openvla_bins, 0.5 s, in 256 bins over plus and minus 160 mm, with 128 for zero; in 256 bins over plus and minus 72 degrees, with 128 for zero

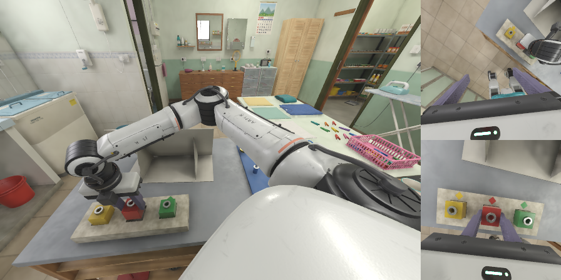R -261 222 472, -1 72 70, 100 -6 8, 50. L -348 94 118, 0 82 57, 62 -44 65, 128. Base. Head -52 34. Camera 536, 0 -82 -57

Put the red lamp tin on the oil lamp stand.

128 134 132 128 128 128 79 128 128 128 128 128 128 255 128 128 128 128 128
